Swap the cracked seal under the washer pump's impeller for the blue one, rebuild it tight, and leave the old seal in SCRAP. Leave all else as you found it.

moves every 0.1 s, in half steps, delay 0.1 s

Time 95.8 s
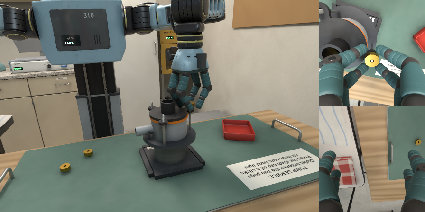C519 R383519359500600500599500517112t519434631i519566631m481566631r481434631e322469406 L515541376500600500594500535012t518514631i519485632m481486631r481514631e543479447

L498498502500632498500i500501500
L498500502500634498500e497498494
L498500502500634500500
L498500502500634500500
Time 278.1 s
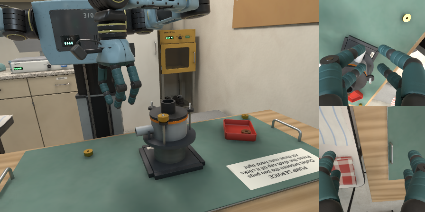C519 R382519359500600500599500517112t519434631i519566631m481566631r481434631e322469406 L469536369501600500422501562020t518518631i519482631m481482631r481518631e522478422

L413594539500392502500
L415592537498396502500
L420588536498400500500
L430578531498414500500
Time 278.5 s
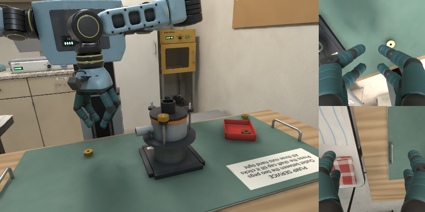C519 R382519359500600500599500517112t519434631i519566631m481566631r481434631e322469406 L453553375500600500400500502020t518518631i519482631m481482631r481518631e514485417

L443568527500430502500
L464554518498456502500
L483544511500476502500
L497526505
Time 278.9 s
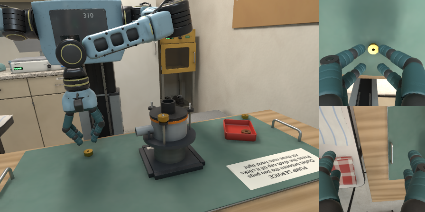C519 R382519359500600500599500517112t519434631i519566631m481566631r481434631e322469406 L444565379500600500407500464020t518518631i519482631m481482631r481518631e509490414

hold
hold
hold
hold
